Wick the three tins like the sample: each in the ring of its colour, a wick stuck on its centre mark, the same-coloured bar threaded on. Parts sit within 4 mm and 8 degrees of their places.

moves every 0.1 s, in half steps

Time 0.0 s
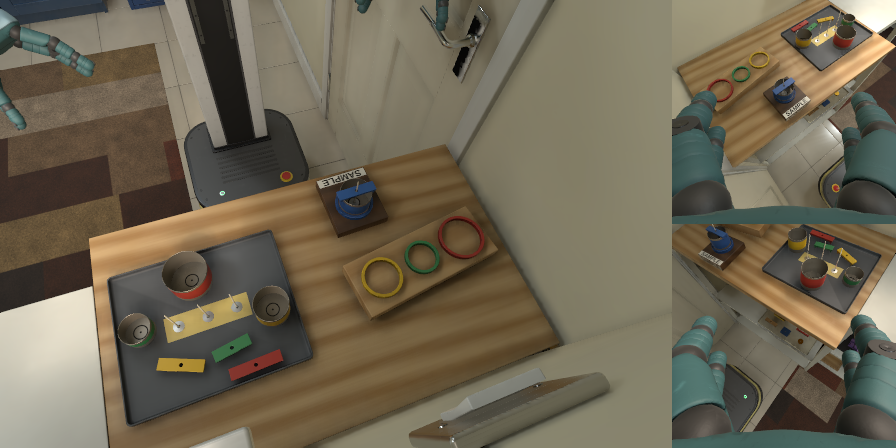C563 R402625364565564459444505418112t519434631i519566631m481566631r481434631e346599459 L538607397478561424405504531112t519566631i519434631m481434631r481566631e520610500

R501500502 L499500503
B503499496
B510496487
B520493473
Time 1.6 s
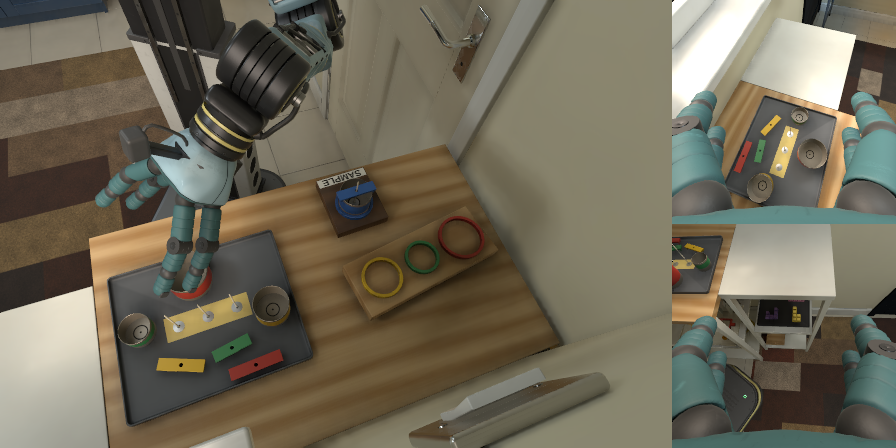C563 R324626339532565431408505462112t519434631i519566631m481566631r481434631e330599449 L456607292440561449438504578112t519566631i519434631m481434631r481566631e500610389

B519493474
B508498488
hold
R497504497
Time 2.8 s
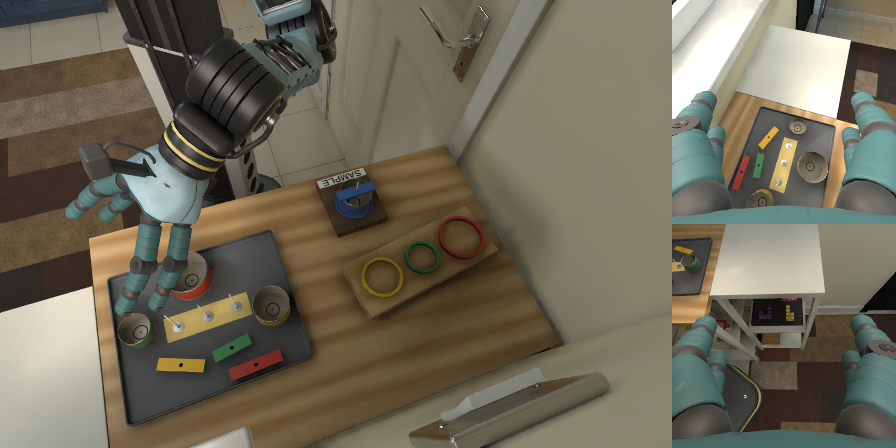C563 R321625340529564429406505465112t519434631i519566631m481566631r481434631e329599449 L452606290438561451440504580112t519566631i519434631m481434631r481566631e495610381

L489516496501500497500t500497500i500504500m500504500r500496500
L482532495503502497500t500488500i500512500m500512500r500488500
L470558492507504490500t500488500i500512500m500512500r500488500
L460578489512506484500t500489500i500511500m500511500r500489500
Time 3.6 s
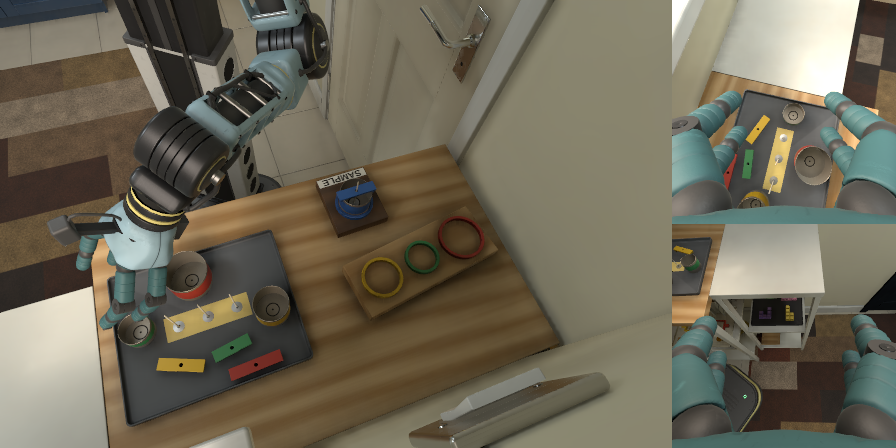C563 R321625340529565429406505465112t519434631i519566631m481566631r481434631e329599449 L441630287448577463446504584067t519541631i519457631m481457631r481543631e493611375

L449624488523510468500t500496500i500506500m500506500r500494500
L451626489521510469500t500484497i500524496m500524496r500476496
L456624489522510470500t500496499i500506499m500506499r500494499
L462620489520510471500t500501500i500498500m500498500r500502500
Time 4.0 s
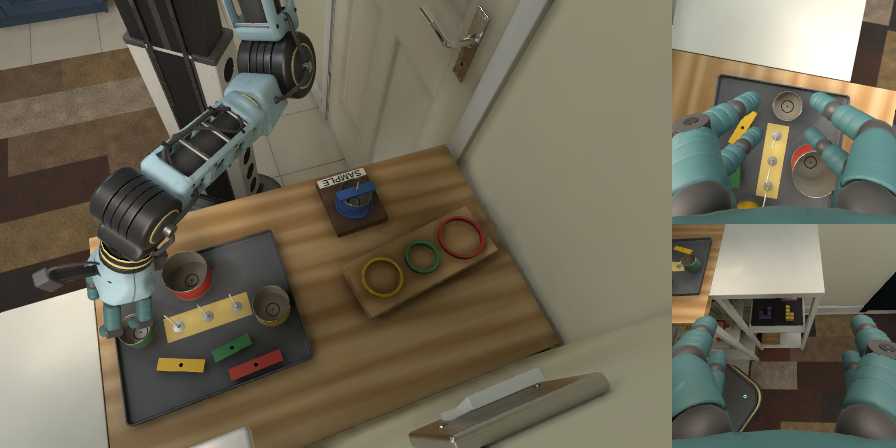C563 R321625340529565429406505465112t519434631i519566631m481566631r481434631e329599449 L434650285460588476451502587043t519531630i519471630m481471630r481529630e487611367

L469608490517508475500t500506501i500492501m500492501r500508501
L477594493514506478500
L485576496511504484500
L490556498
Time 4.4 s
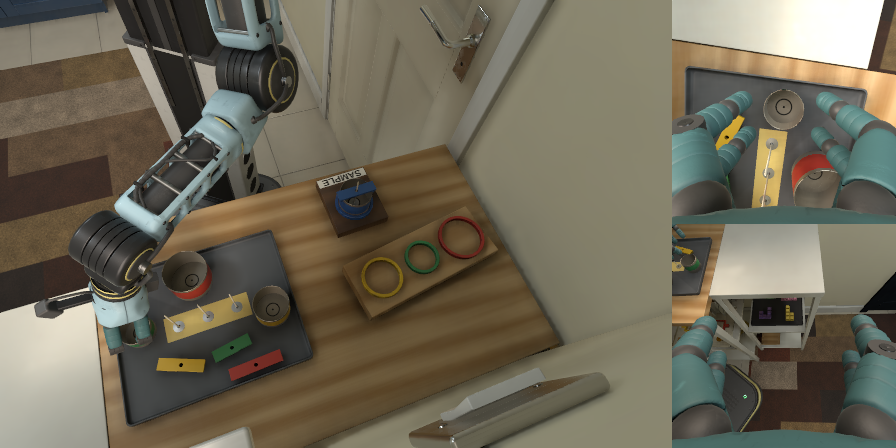C563 R321625340529565429406505465112t519434631i519566631m481566631r481434631e329599449 L431665285470594485454500589054t519535631i519465631m481465631r481535631e481611360

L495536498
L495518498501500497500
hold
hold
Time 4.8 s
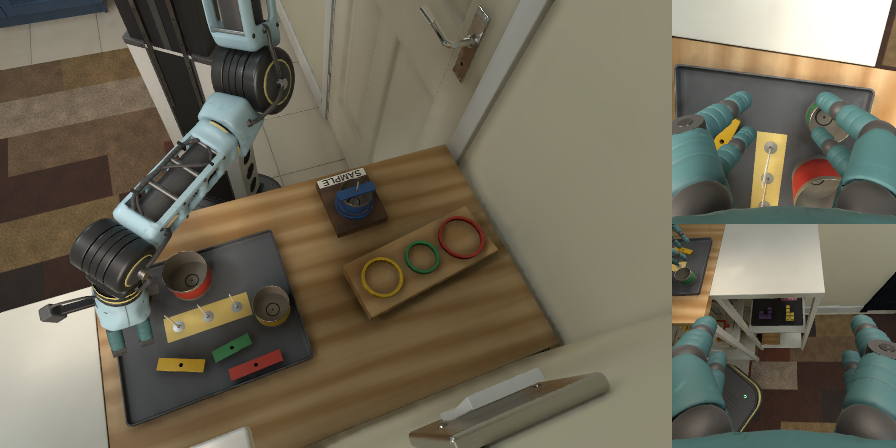C563 R321625340529564429406505465112t519434631i519566631m481566631r481434631e329599449 L431668285471595485454500589054t519535631i519465631m481465631r481535631e479611359

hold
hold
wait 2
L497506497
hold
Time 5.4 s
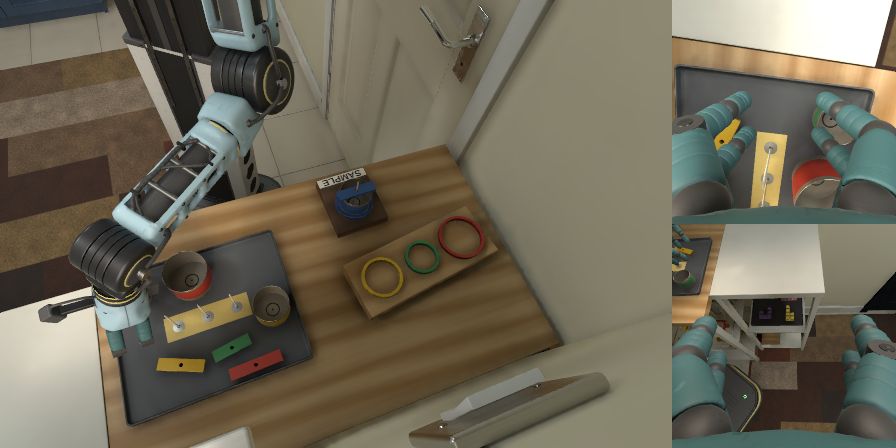C563 R321625340529564429406505465112t519434631i519566631m481566631r481434631e329599449 L431668285471595485454500589054t519535631i519465631m481465631r481535631e479611359

hold
hold
hold
L494496511500510500500
L489490525500520500500
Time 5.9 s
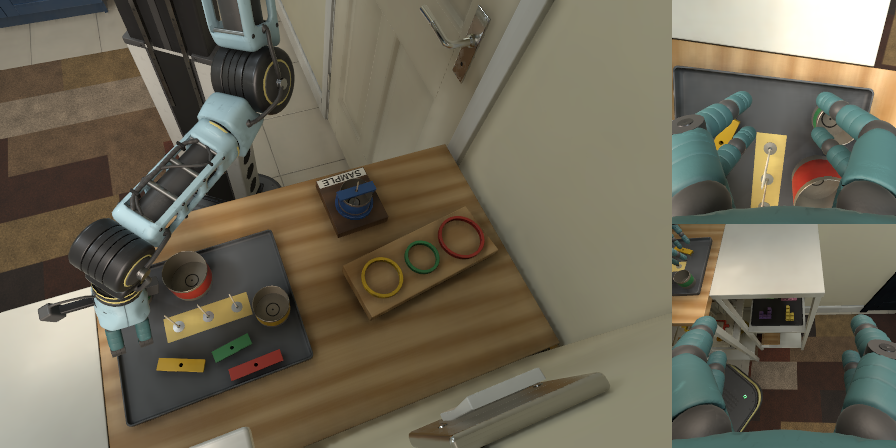C563 R321625340529564429406505465112t519434631i519566631m481566631r481434631e329599449 L430668285471595486457500590054t519535631i519465631m481465631r481535631e479611359

L487484539500534500500
L484484549500542500500
L484488553500548500500
L483496556502550499500
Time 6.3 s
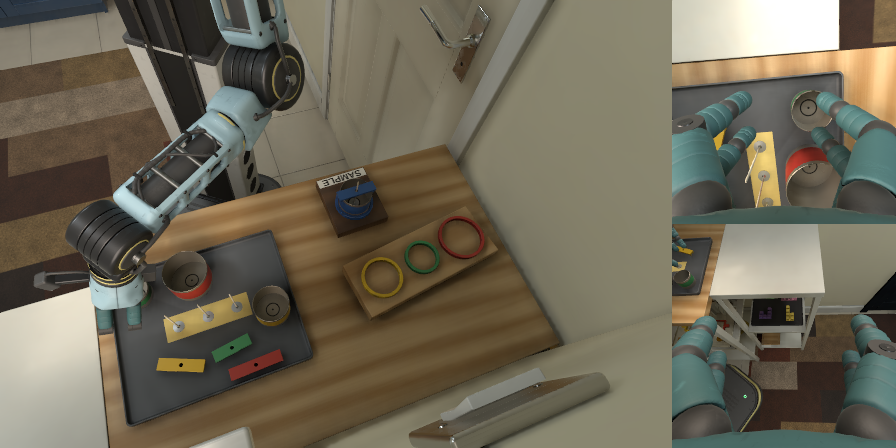C563 R321625340529564429406505465112t519434631i519566631m481566631r481434631e329599449 L428665293468595492478501598054t519535631i519465631m481465631r481535631e483611361

L484514549502550499500
L486534541502548499500
L490554526502536499500
L493566514
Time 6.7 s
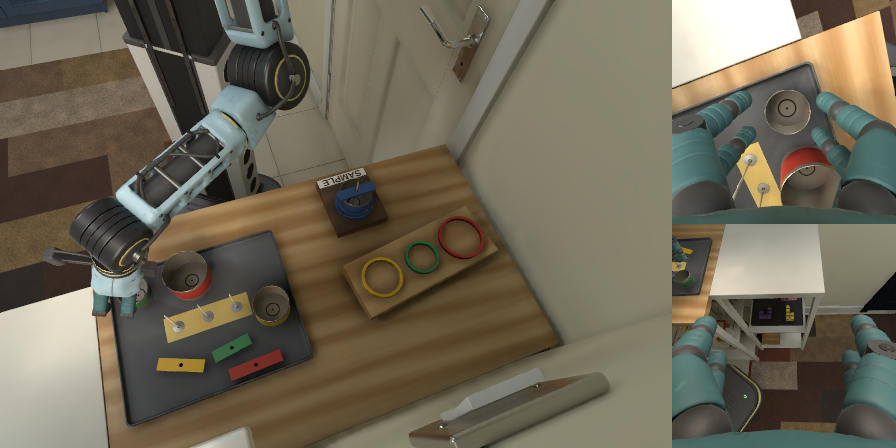C563 R321625340529564429406505465112t519434631i519566631m481566631r481434631e329599449 L426670300468595501503500600054t519535631i519465631m481465631r481535631e484610362

L495564504501510502500
L497554499
L497536499500502500500
hold
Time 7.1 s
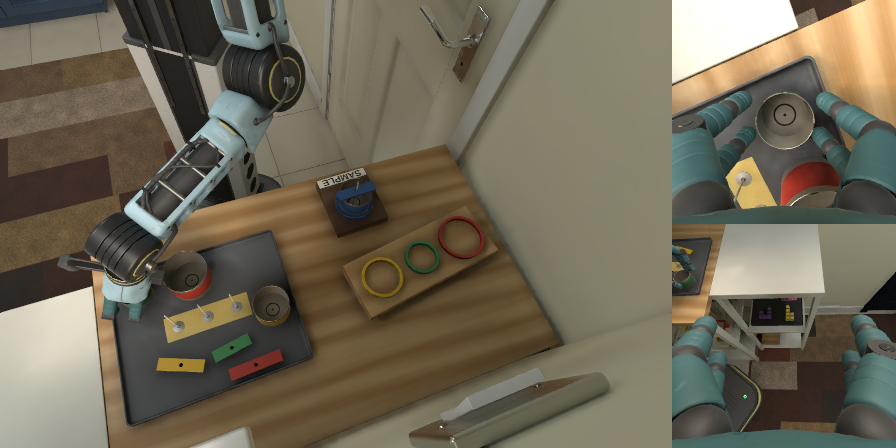C563 R321625340529564429406505465112t519434631i519566631m481566631r481434631e329599449 L426678301468595502506500600054t519535631i519465631m481465631r481535631e483611361

hold
hold
hold
Lt500495500i500505500m500505500r500495500
hold
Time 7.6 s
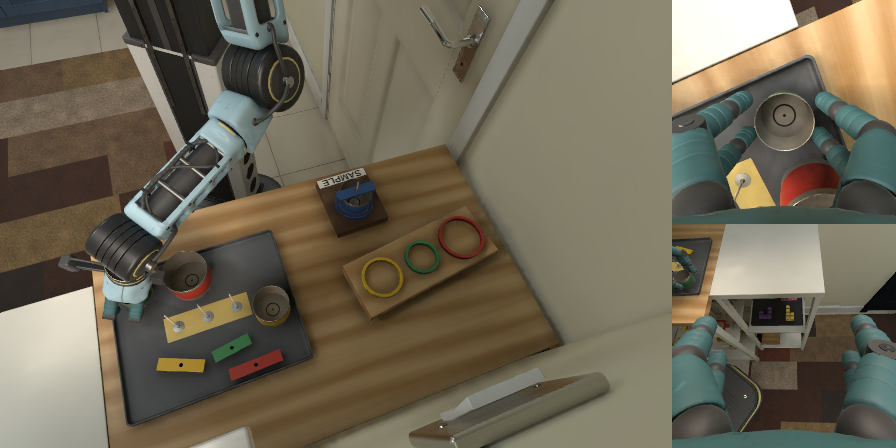C563 R321625340529564429406505465112t519434631i519566631m481566631r481434631e329599449 L426678301468595502506500600050t519533631i519467631m481467631r481533631e482611361

Lt500495500i500505500m500505500r500495500
Lt500495500i500505500m500505500r500495500
Lt500499500i500502500m500502500r500498500
Lt500495499i500508499m500508499r500492499
Lt500498500i500503500m500503500r500497500
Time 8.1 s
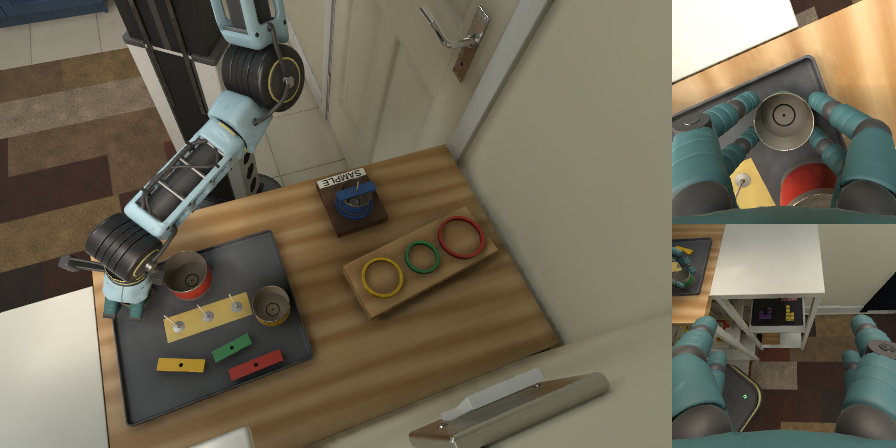C563 R321625340529564429406505465112t519434631i519566631m481566631r481434631e329599449 L426678301468595502505500600040t519528631i519472631m481471631r481529631e482611361

Lt500495500i500507499m500507499r500493499
L498494496t500494498i500510497m500512497r500488497
L498478496t500495499i500508498m500509498r500490498
L502454499500498500500t500498499i500504499m500506498r500493498
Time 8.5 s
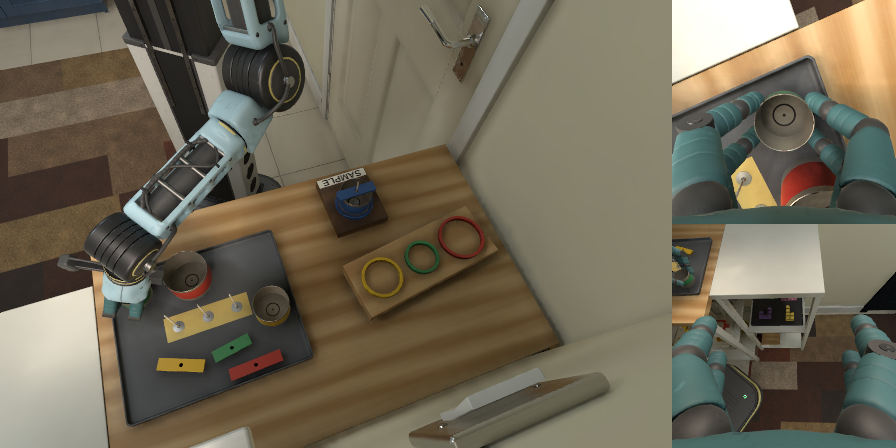C563 R321625340529564429406505465112t519434631i519566631m481566631r481434631e329599449 L426677300468595502505500600034t519525630i519475630m481473631r481528631e483611361

L509428500500496500500t500499500i500502500m500505499r500495499
L530412504500490500500
L559408509500482500500i500504499m500507498r500492498
L587418514502476499500t500496499i500507498m500509498r500490498
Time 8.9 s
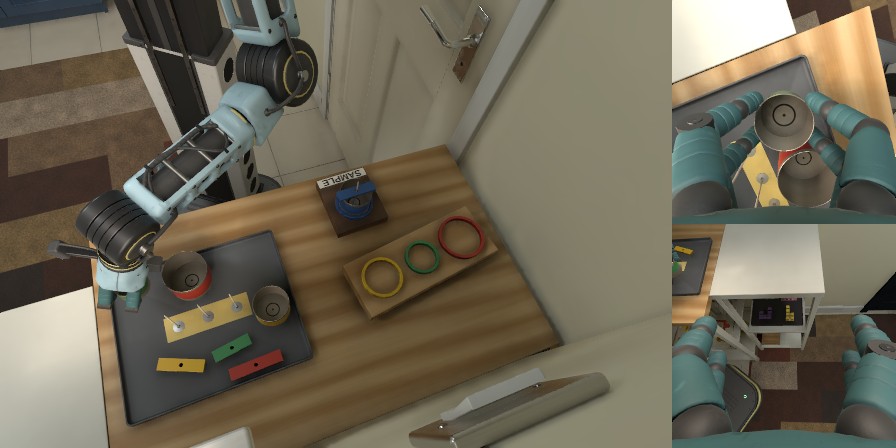C563 R321625340529564429406505465112t519434631i519566631m481566631r481434631e329599449 L431664301468595499501501600035t519526630i519474631m481472631r481528631e489610364

L610434516502472499500m500510498
L622450518502468499500
L631464518502468499500i500506499m500509498
L633474519502468499500
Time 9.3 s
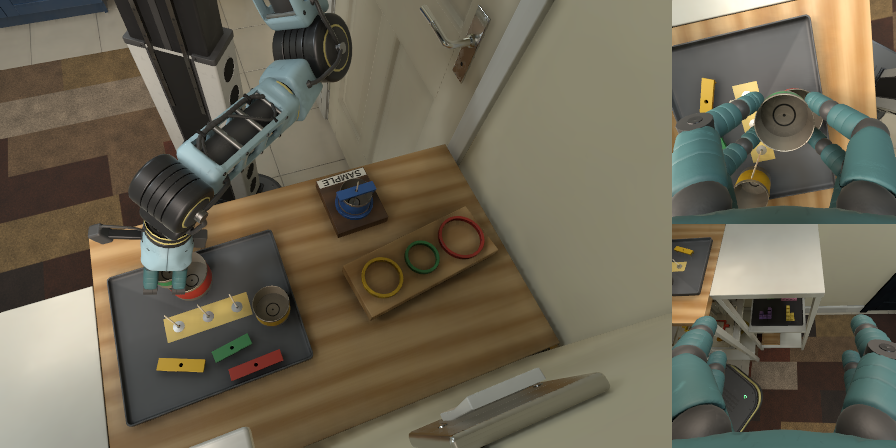C563 R321625340529564429406505465112t519434631i519566631m481566631r481434631e329599449 L449654304468594494484500599034t519525630i519475630m481473631r481528631e501607373

L635484518502468499500i500505499r500491498
L638490519501468497500
L640496519501468497500
L641500520501468497500
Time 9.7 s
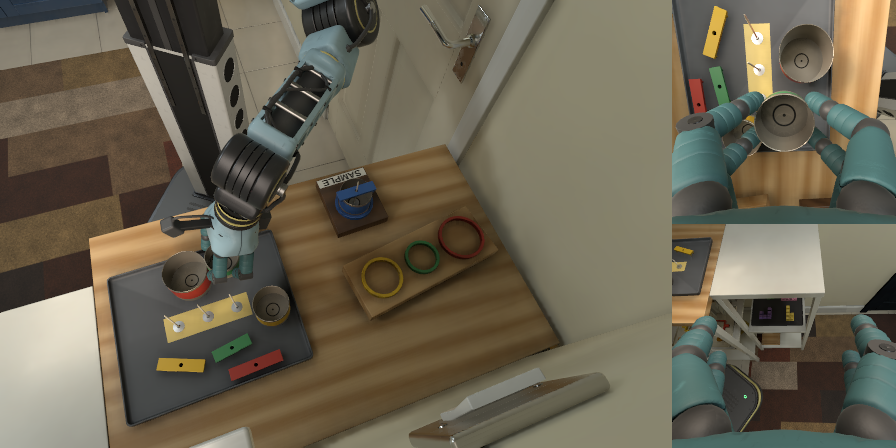C563 R321625340529564429406505465112t519434631i519566631m481566631r481434631e329599449 L472651307469594489467500594034t519525630i519475630m481473631r481528631e511601384

L641504520501466497500
L641508520499466498500
L639512521501466497500
L641516520501466497500t500497500
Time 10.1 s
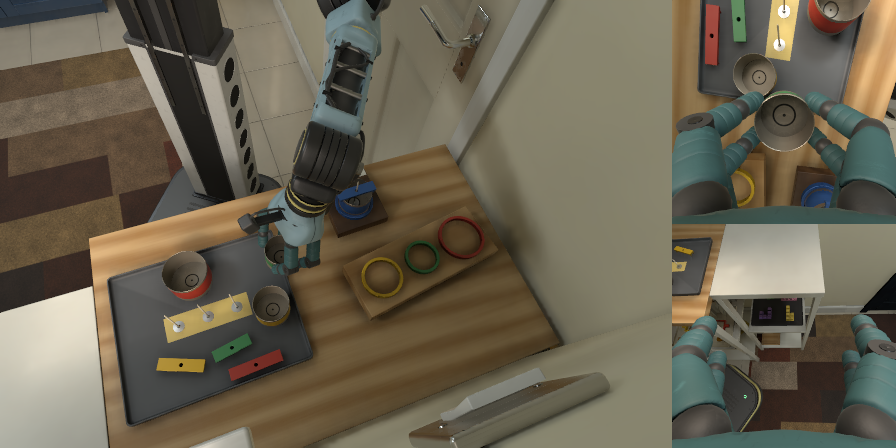C563 R321625340529564429406505465112t519434631i519566631m481566631r481434631e329599449 L494652311471594484450500587034t519525630i519475630m481473631r481528631e514597394

L639518521501466497500
L639520521501466497500m500508498
L639522521499466498500t500498499i500504499m500507498r500492498
L639526521499468498500t500499500i500502500m500505499r500494499
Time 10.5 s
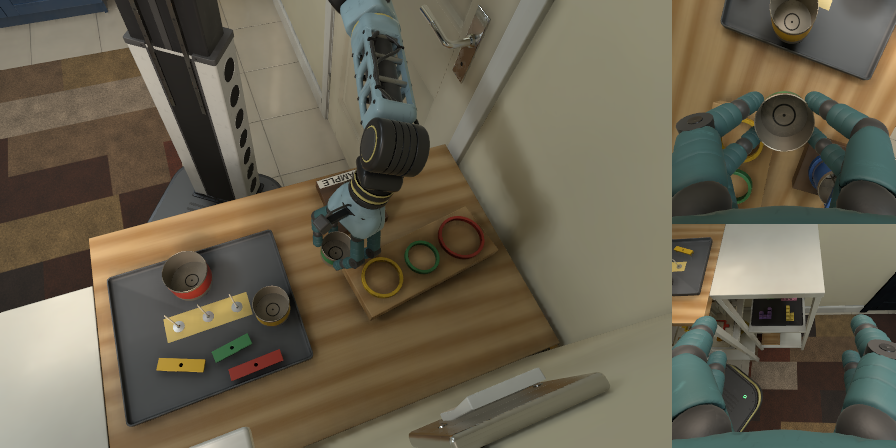C563 R321625340529564429406505465112t519434631i519566631m481566631r481434631e329599449 L517654314475594479435499576034t519525631i519475630m481473631r481528631e515595399

L637530522501468497500i500501500m500504500r500495499
L634532521501468497500i500503500m500506499r500493499
L632536520501466497500t499498499i500504499m500507499r500492498
L620538519501470497500m500506499r500494499
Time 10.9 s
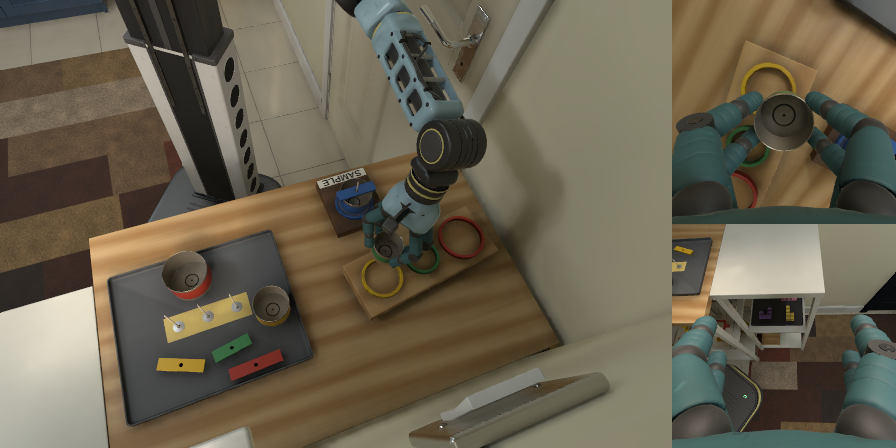C563 R321625340529564429406505465112t519434631i519566631m481566631r481434631e329599449 L539659317478594475423499564035t519526631i519474631m481472631r481528631e516594398

L604540517501476497500t500499500i500502499m500505499r500495499
L581538514501484497500i500503499m500507499r500493499
L557538510t500496500i500506499m500510498r500490498
L533530505499494498500t500496499i500507499
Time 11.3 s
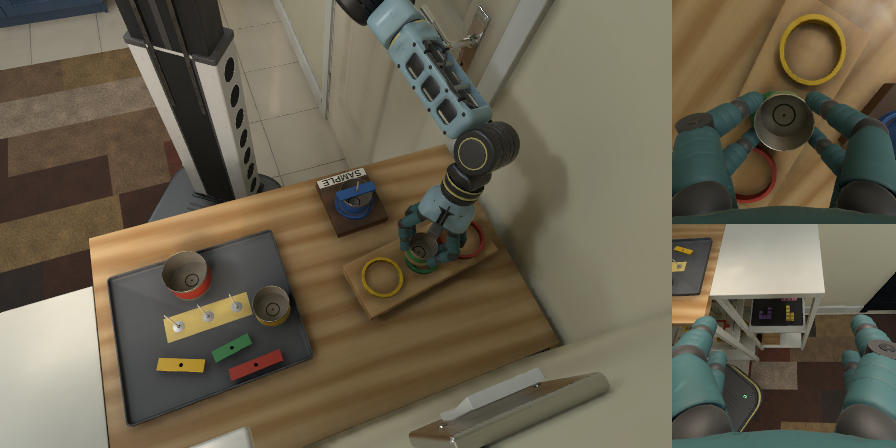C563 R321625340529564429406505465112t519434631i519566631m481566631r481434631e329599449 L554665319481594473416499555034t519525631i519475630m481473631r481528631e518594393

Lt500497499i500505499m500508498r500492498
L503508501t500500499i500501500m500504499r500495499
Lr500496499
L498502501m500503499
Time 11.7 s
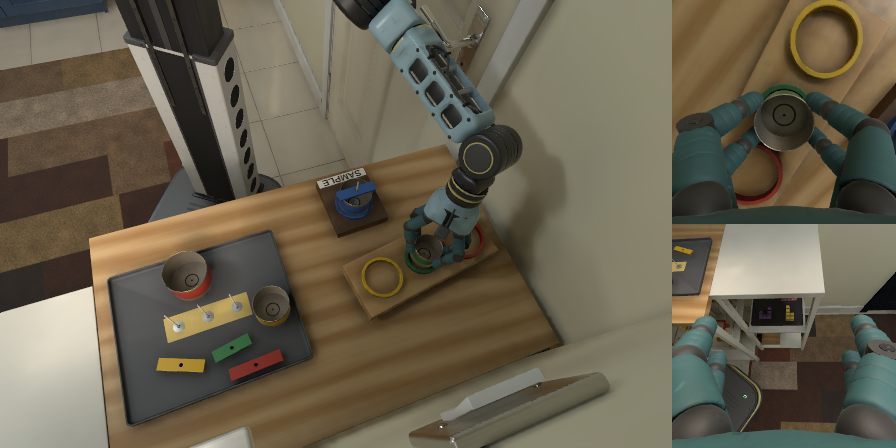C563 R321625340529564429406505465112t519434631i519566631m481566631r481434631e329599449 L556667319482594472416500554035t519526630i519474631m481472631r481528631e518594391

Lt500498500i500504499m500507498r500493498
Lt500497500i500506499m500509498r500491498
L496502500502500499500t500496500r500490498
L495510498503500497500
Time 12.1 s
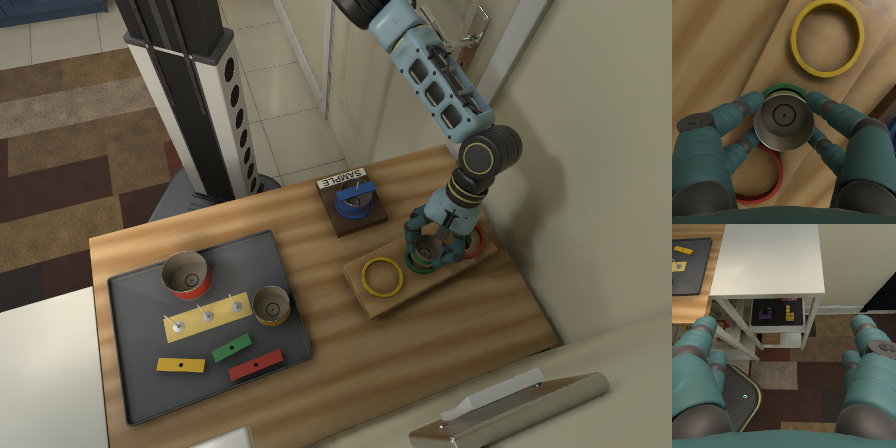C563 R321625340529564429406505465112t519434631i519566631m481566631r481434631e329599449 L556668320482595473416500554034t519525630i519475631m481473631r481528631e518594391

L495520498506500493500t499498500i500504499r500492499
L497524497t499499500i501503499m501506499r501494499
L497522497t499500500i501501500m501504500r501496500
L495516498502500499500r501496499
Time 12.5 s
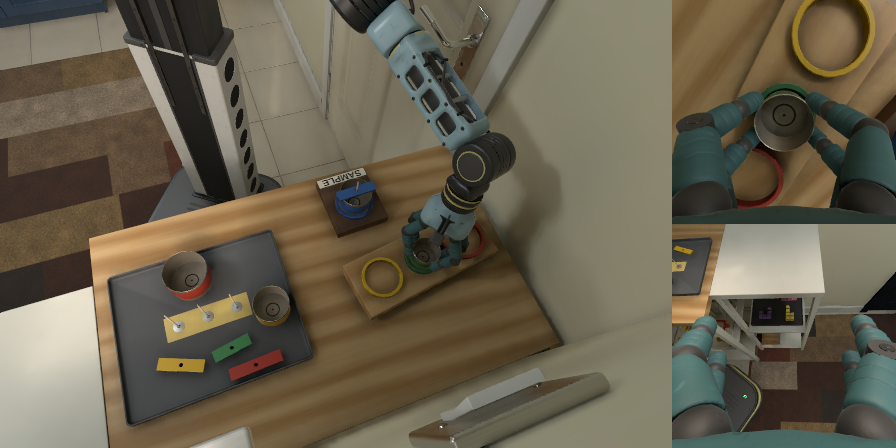C563 R321625340529564429406505465112t519434631i519566631m481566631r481434631e329599449 L556671319485596475416501554035t518526631i519475631m481472631r481528631e518595390

hold
Lr501495499
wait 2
L497500499i500501500m500502500r500498500
Lt501500500i500501500m500501500r500501500
L497498499t500502500i500498500m500498500r500502500
L497496499t500505500i500495500m500496500r500504500
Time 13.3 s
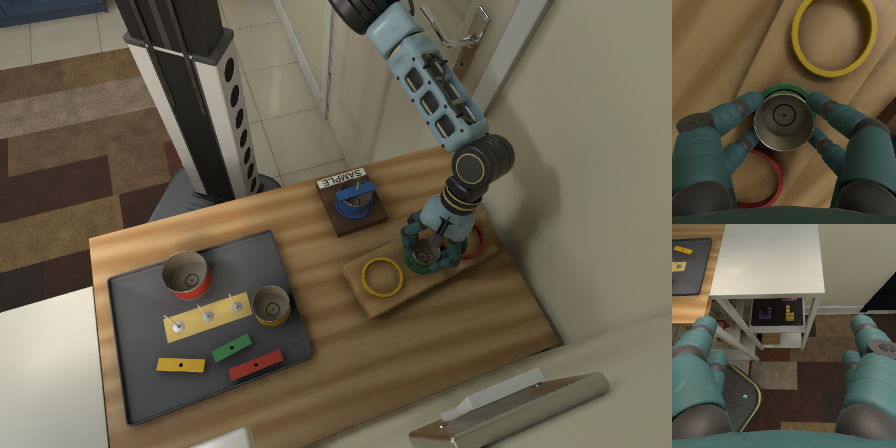C563 R321625340529564429406505465112t519434631i519566631m481566631r481434631e329599449 L556672319485596475416500554037t519527631i519474631m481471631r481529631e518595389

L496484500t500512500i500488500m500489500r500510500
L496468500t500515500i500485500m500487500r500513500
L490450498500502500500t500511500r500510500
L482436493500504500500t500505500
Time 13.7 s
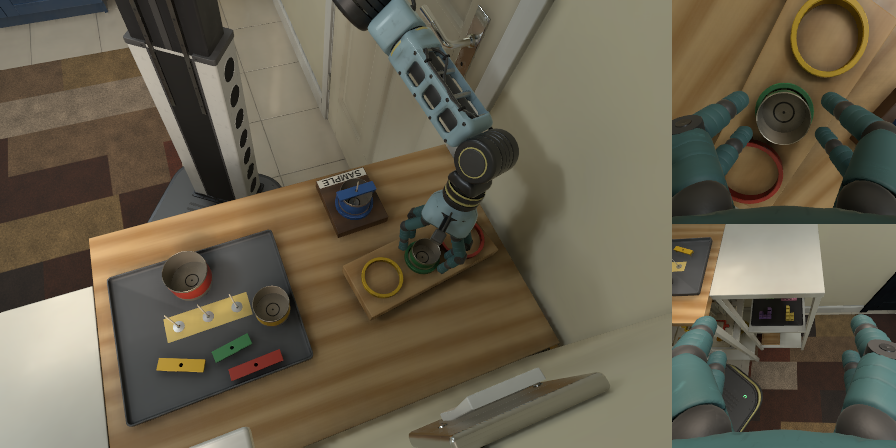C563 R321625340529564429406505465112t519434631i519566631m481566631r481434631e329599449 L556667319485596475416501554065t518541631i519460631m481460631r481540631e518594391

L458438484499512503500
L432448476497520503500i500499500m500499500
L403468465497528503500
L385484459498532505500
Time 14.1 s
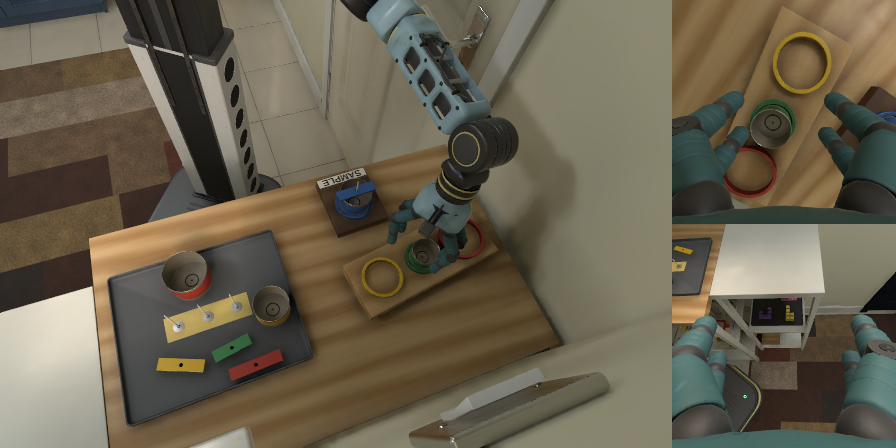C563 R321625340529564429406505465112t519434631i519566631m481566631r481434631e329599449 L547659316482595475421501561068t518542631i519458631m481458631r481542631e518593394

L372498454498536505500
L370508453496536506500
L369514451496538506500
L370520453496538506500
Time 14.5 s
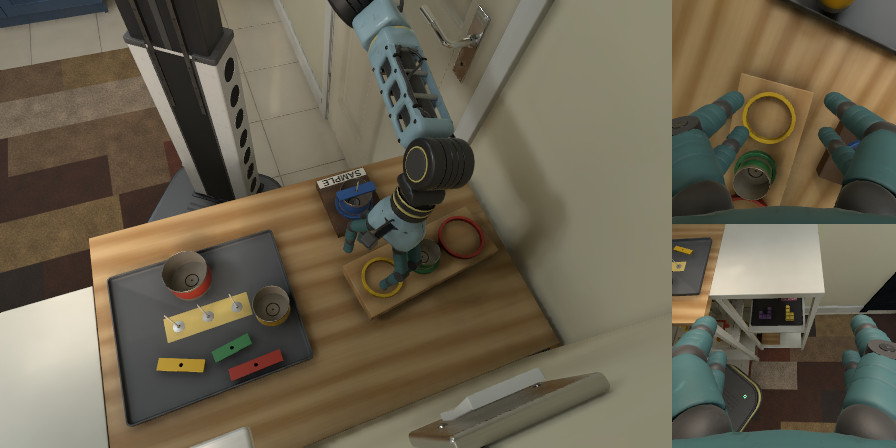C563 R321625340529564429406505465112t519434631i519566631m481566631r481434631e329599449 L527659309475594478434500575068t518542631i519458631m481458631r481542631e516596392

L369524451496538506500
L370528453497536508500
L372530454497536508500
L377530456496534506500
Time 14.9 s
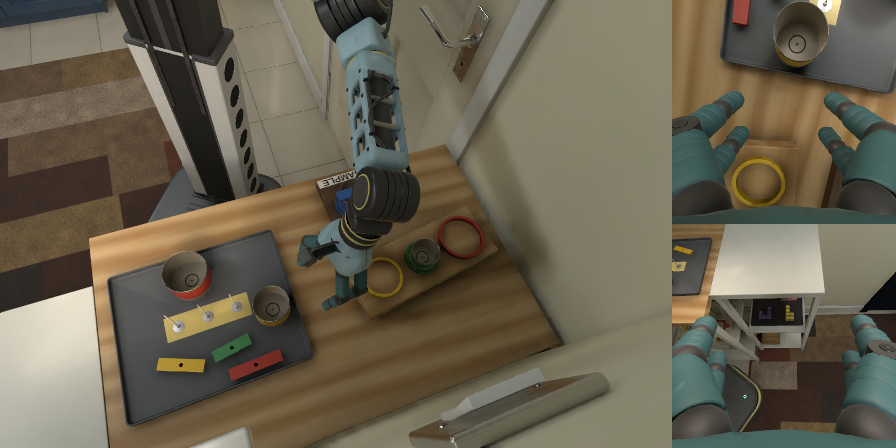C563 R321625340529565429406505465112t519434631i519566631m481566631r481434631e329599449 L507663302468593483451499587068t518542631i519458631m481458631r481542631e514599385

L391530461496530506500
L406526466497526503500
L427522474497518503500
L447516480
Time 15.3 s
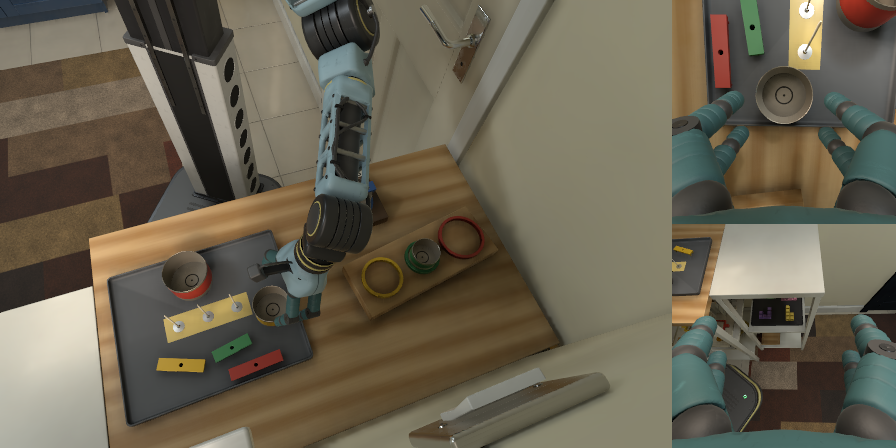C563 R321625340529565429406505465112t519434631i519566631m481566631r481434631e329599449 L491667297463592487465500594068t518542631i519458631m481458631r481542631e510602378

L468510488
hold
hold
hold
